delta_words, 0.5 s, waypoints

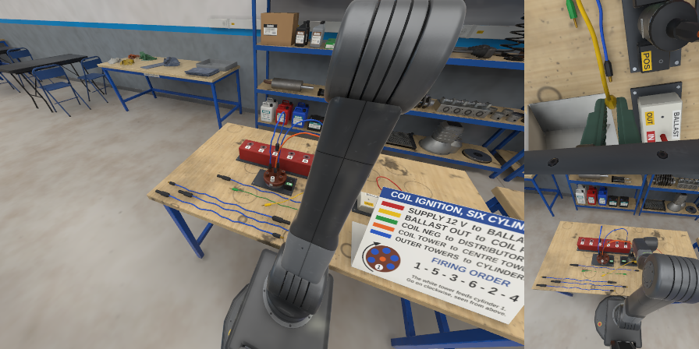R 329 500 437, 9 99 -8, 45 3 89, 11. Base. Head 22 44. Camera 658, 0 70 72, 100 0 0

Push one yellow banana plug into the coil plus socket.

R right 30 down 20 away 50 tipaway 11 cw 3 tipleft 18 close 10 B500500500
